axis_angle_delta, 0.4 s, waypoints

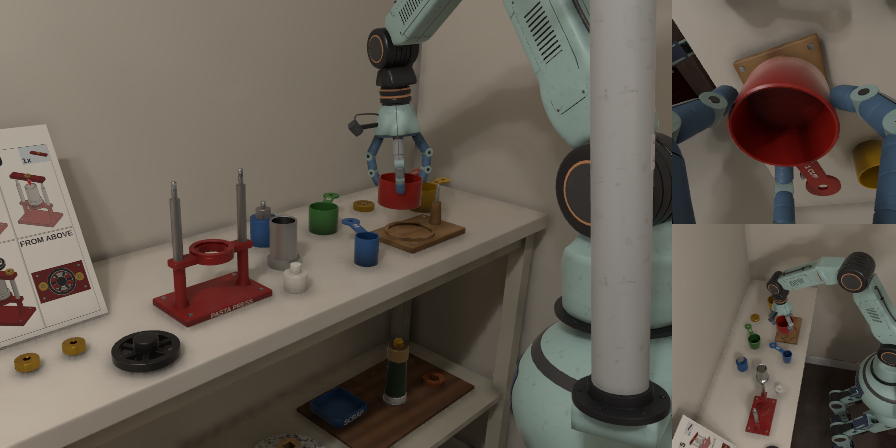R 415 -213 964, -11 -3 -99, 54 -84 -3, 80, tips 0 -48 147, 42 24 147, -42 24 147. Base. Camera -201 809 1295, 57 -75 -34, -79 -61 3

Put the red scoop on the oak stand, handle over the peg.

position: -1.7 -2.1 -1.6; rotation: -0.03 -0.01 -1.00 9.8; gripper: 6.5; thumb: 0.0 0.9 -0.1; index: -1.1 -0.6 -0.1; middle: 1.1 -0.6 -0.1
base: -0.1 0.0 0.0
